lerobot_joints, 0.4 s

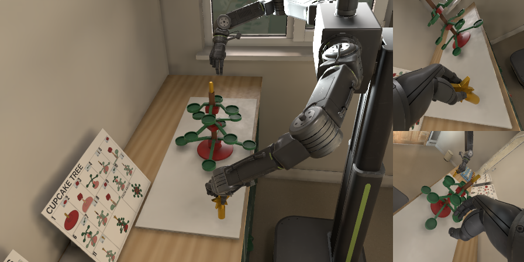R joints 86 59 -96 94 122 -59 -67, 504 -217 295, 4 3 -100, 4 100 3, 27, tips 12 19 104, 20 59 105, 5 59 105, -8 34 56, -18 32 50. L joints 72 77 -114 88 139 -34 -89, 412 395 121, 0 1 -100, -48 87 1, 5, tips 14 -29 105, 19 -48 106, 5 -46 105, -8 -34 50, -18 -33 44. Torso joints 912. Base. Camera 249 1221 991, 22 -79 -57, -97 -21 -8
{"right_j1.pos": 86.5, "right_j2.pos": 59.4, "right_j3.pos": -96.5, "right_j4.pos": 93.7, "right_j5.pos": 122.1, "right_j6.pos": -58.7, "right_j7.pos": -66.5, "right_grip.pos": 34, "right_thumb_x.pos": 12.4, "right_thumb_y.pos": 19.2, "right_thumb_z.pos": 104.1, "right_index_x.pos": 19.9, "right_index_y.pos": 59.4, "right_index_z.pos": 105.3, "right_middle_x.pos": 5.4, "right_middle_y.pos": 59.0, "right_middle_z.pos": 105.3, "right_ring_x.pos": -8.1, "right_ring_y.pos": 33.8, "right_ring_z.pos": 55.6, "right_little_x.pos": -17.9, "right_little_y.pos": 32.4, "right_little_z.pos": 49.5, "left_j1.pos": 72.5, "left_j2.pos": 77.4, "left_j3.pos": -114.1, "left_j4.pos": 88.2, "left_j5.pos": 138.8, "left_j6.pos": -33.9, "left_j7.pos": -88.8, "left_grip.pos": 6, "left_thumb_x.pos": 13.6, "left_thumb_y.pos": -29.4, "left_thumb_z.pos": 104.5, "left_index_x.pos": 19.3, "left_index_y.pos": -48.1, "left_index_z.pos": 105.7, "left_middle_x.pos": 4.6, "left_middle_y.pos": -46.0, "left_middle_z.pos": 105.3, "left_ring_x.pos": -8.2, "left_ring_y.pos": -33.6, "left_ring_z.pos": 49.9, "left_little_x.pos": -17.7, "left_little_y.pos": -33.2, "left_little_z.pos": 44.5, "t1.pos": 912.4, "forward.pos": 0.0, "left.pos": 0.0, "turn_left.pos": 0.0}

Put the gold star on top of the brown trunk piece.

{"right_j1.pos": 86.5, "right_j2.pos": 59.3, "right_j3.pos": -96.5, "right_j4.pos": 93.6, "right_j5.pos": 122.1, "right_j6.pos": -58.7, "right_j7.pos": -66.5, "right_grip.pos": 34, "right_thumb_x.pos": 12.3, "right_thumb_y.pos": 18.5, "right_thumb_z.pos": 104.1, "right_index_x.pos": 20.0, "right_index_y.pos": 59.9, "right_index_z.pos": 105.3, "right_middle_x.pos": 5.4, "right_middle_y.pos": 59.0, "right_middle_z.pos": 105.2, "right_ring_x.pos": -8.1, "right_ring_y.pos": 33.8, "right_ring_z.pos": 55.7, "right_little_x.pos": -17.7, "right_little_y.pos": 32.4, "right_little_z.pos": 49.6, "left_j1.pos": 90.2, "left_j2.pos": 79.3, "left_j3.pos": -119.6, "left_j4.pos": 111.9, "left_j5.pos": 95.1, "left_j6.pos": -28.0, "left_j7.pos": -25.4, "left_grip.pos": 0, "left_thumb_x.pos": 14.8, "left_thumb_y.pos": -45.6, "left_thumb_z.pos": 98.5, "left_index_x.pos": 18.3, "left_index_y.pos": -40.1, "left_index_z.pos": 102.7, "left_middle_x.pos": 5.1, "left_middle_y.pos": -37.8, "left_middle_z.pos": 101.4, "left_ring_x.pos": -8.3, "left_ring_y.pos": -34.1, "left_ring_z.pos": 48.7, "left_little_x.pos": -17.4, "left_little_y.pos": -33.6, "left_little_z.pos": 43.7, "t1.pos": 912.4, "forward.pos": 0.1, "left.pos": 0.0, "turn_left.pos": 0.0}
